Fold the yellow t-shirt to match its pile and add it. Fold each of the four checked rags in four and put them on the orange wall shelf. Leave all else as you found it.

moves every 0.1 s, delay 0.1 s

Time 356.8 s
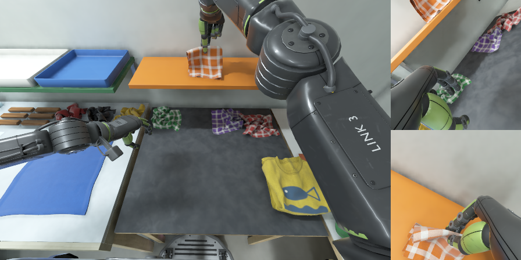C549 R510554396500600501519499598000t512536625i525549625m507553626r490543556l478542551e534527302 L454605329513597522450526417045t515484624i523423625m507424625r490460566l479461560e372553258

hold
hold
hold
hold
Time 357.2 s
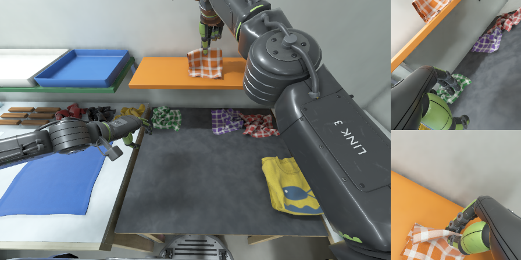C549 R510554396500600502519498598000t512536625i525549625m507553626r490543556l478542551e533527302 L454605329513597522450526417045t515484624i523423625m507424625r490460566l479461560e372553258

hold
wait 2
R502501500502500499500e507501502
R502503503504499499500e515501505
R502506507506498499500
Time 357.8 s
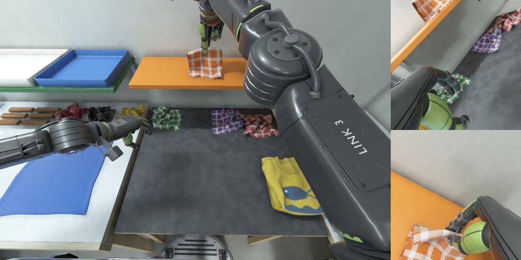C549 R510555397501600504518496598000t512536625i525549625m507553626r490543556l478542551e537527303 L454605329514597522450526417045t515484624i523423625m507424625r490460566l479461560e372553258

R502508510508497499500
R502509510509497499500
R502509510508497499500
R502509510507498499500
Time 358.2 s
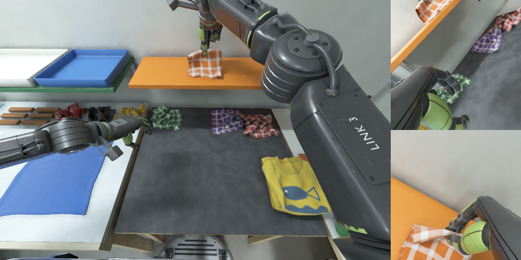C549 R510559403502599516513484598000t512536625i525549625m507553626r490543556l478542551e545529305 L454605329513597522450526417045t515484624i523423625m507424625r490460566l479461560e372553258

R501509509506499499500
R502510508506499499500e501514505
R502510508505499500500
R503511508504499500500
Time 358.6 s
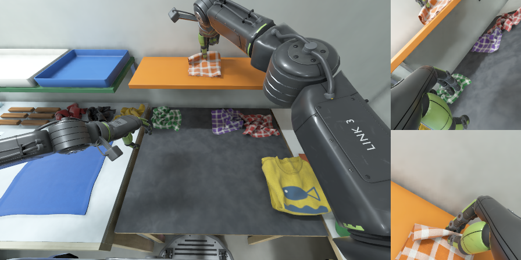C549 R510563408503597523511477597000t512536625i525549625m507553626r490543556l478542551e546534307 L454605329514597522450526417045t515484624i523423625m507424625r490460566l479461560e372553258

R502511507505499500500
R501509504504500500500
R502506502503500500500
hold
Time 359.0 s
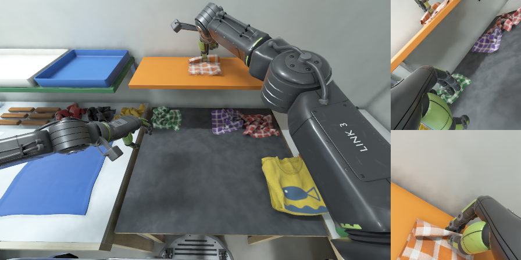C549 R510568411503596529510471595000t512536625i525549625m507553626r490543556l478542551e546537307 L454605329513597522450526417045t515484624i523423625m507424625r490460566l479461560e372553258

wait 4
R502499498
hold
hold
hold
